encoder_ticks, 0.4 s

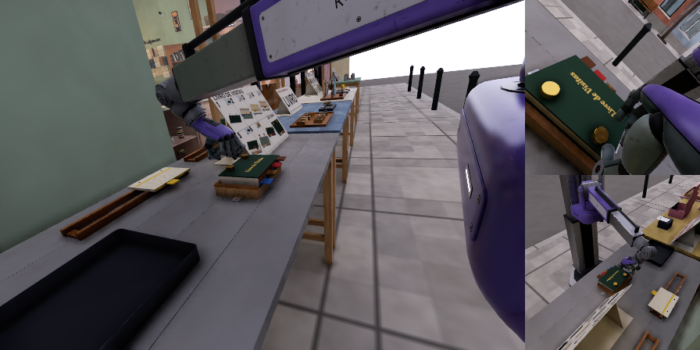R joints 8 81 232 -17 -114 151, 649 -143 892, 0 0 -100, -94 -33 0, 18, tips 17 22 104, 17 73 105, 6 36 87, -9 32 78, -18 32 70. Torso joints 700. Base. Camera 176 306 1107, 57 -73 -39, -81 -57 -12
2134,2973,232,1851,748,3761,18,17,22,104,17,73,105,6,36,87,-9,32,78,-18,32,70,700,0,0,2048

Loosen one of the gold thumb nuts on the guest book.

2136,2967,232,1851,754,3761,17,17,22,104,17,73,105,6,36,87,-9,32,78,-18,33,70,700,0,0,2048
